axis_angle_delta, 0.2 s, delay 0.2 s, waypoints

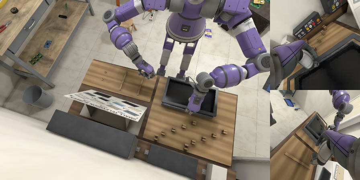R 403 -157 966, 31 1 -95, 2 100 1, 17, tips 17 25 107, 17 69 108, 6 43 74, -10 40 66. L 512 144 933, -5 2 -100, -100 1 5, 10, tips 16 -34 124, 24 -60 124, 6 -59 125, -10 -43 56. Camera 836 -28 1853, -34 -18 -92, -31 95 -7

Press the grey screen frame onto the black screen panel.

right position: 0.0 0.0 0.0; rotation: 0.92 0.34 0.18 0.4; gripper: 1.7; thumb: 0.0 0.0 0.0; index: 0.0 0.0 0.0; middle: 0.0 0.0 0.0; ring: 0.0 0.0 0.0
left position: 0.2 0.0 -1.8; rotation: 0.80 -0.09 -0.59 0.9; gripper: 0.0; thumb: 0.2 -2.6 -1.1; index: -0.2 1.1 -0.4; middle: -0.1 1.2 -0.7; ring: 0.0 0.1 0.0
